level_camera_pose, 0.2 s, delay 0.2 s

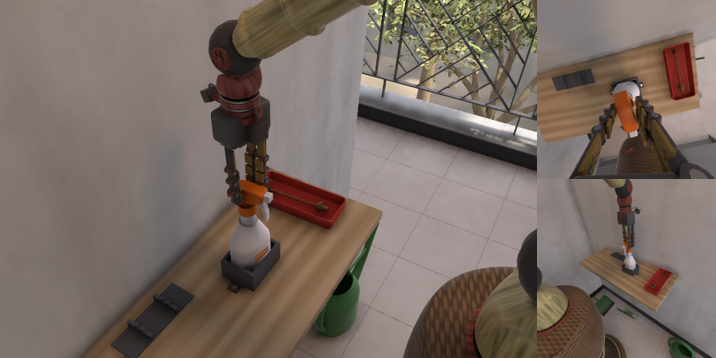R -55 631 707, 0 100 0, 69 0 72, 37. Base. Camera 1715, -1 65 76, 100 2 0
R486658427500600500569500572037 B500500500

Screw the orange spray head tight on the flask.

R486658427500600500569500572021
